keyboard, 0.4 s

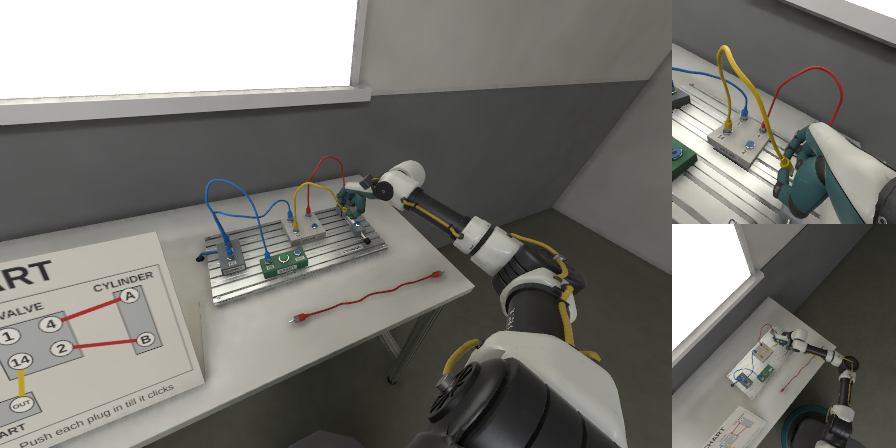R 57 465 593, -31 95 -7, -54 -11 83, 2, tips 17 34 105, 19 59 108, 6 45 63, -10 42 56, -22 42 51. Base. Head -41 36. Camera 565, 4 65 76, 100 -7 0

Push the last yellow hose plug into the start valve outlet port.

> a56 r12 s51 k10 q1 j12 x2
